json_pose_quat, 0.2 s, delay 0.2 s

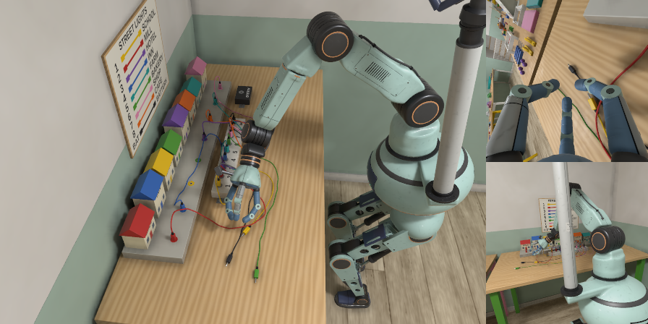R 464 337 852, 12 81 -58, -7 -58 -81, 29, tips 0 -22 147, 19 11 146, -19 11 146. Base. Camera 331 1077 1790, 11 -71 -69, -99 -13 -2
{"arm": {"position": [0.464, 0.337, 0.852], "rotation": [0.457, -0.887, 0.060, -0.039], "gripper": 0.029, "thumb": [0.000, -0.022, 0.147], "index": [0.019, 0.011, 0.146], "middle": [-0.019, 0.011, 0.146]}, "base": [0.000, 0.000, 0.000]}

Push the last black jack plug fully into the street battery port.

{"arm": {"position": [0.462, 0.347, 0.823], "rotation": [0.460, -0.884, 0.074, -0.042], "index": [0.020, 0.011, 0.147], "middle": [-0.020, 0.011, 0.146]}}
